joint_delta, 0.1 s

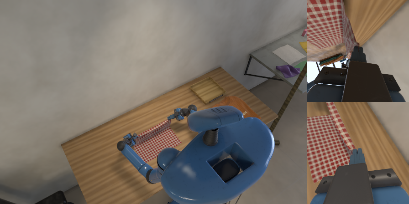R joints 12 15 88 49 -79 -92, 624 -166 966, 48 65 -59, 88 -31 37, 2. L joints 13 18 85 50 -83 71, 626 165 966, 42 -69 -59, 85 8 52, 2. Torso joints 737. Base. Camera -433 598 2741, 55 -32 -77, -54 -84 -3

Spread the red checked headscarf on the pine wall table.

R500466547486489441503 L506467546493482443503 B500500500
